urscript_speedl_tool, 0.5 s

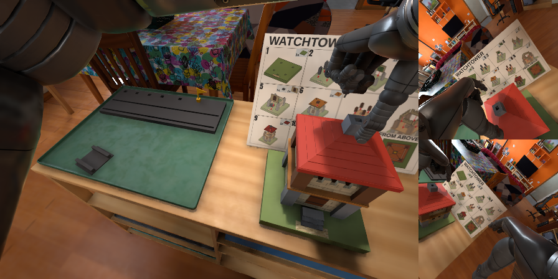R 468 115 103, 0 100 0, -5 0 100, 96, tips 15 -12 123, 21 106 124, 4 106 125, -13 107 122, -28 104 102. L 205 174 210, 0 100 3, -29 3 -96, 64, tips 15 8 124, 16 -100 125, 6 -44 74, -10 -40 66, -21 -39 59. Base. Camera 422, -5 74 67, 100 6 0

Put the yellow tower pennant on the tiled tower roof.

speedl(in_tool([0.001, 0.002, 0.000, 0.00, 0.00, 0.00]), a=5) # right
rq_move(0) # right
set_thumb([0.000, 0.000, 0.000]) # right
set_index([0.000, 0.000, 0.000]) # right
set_middle([0.000, 0.000, 0.000]) # right
set_ring([0.000, 0.000, 0.000]) # right
set_little([0.000, 0.000, 0.000]) # right
speedl(in_tool([-0.181, -0.129, 0.076, -0.01, 0.00, 0.00]), a=5) # left
rq_move(187) # left
set_thumb([0.000, -0.038, -0.001]) # left
set_index([0.000, 0.038, 0.000]) # left
set_middle([0.000, 0.000, 0.000]) # left
set_ring([0.000, 0.000, 0.000]) # left
set_little([0.000, 0.000, 0.000]) # left
set_base([0.000, 0.000, 0.000])
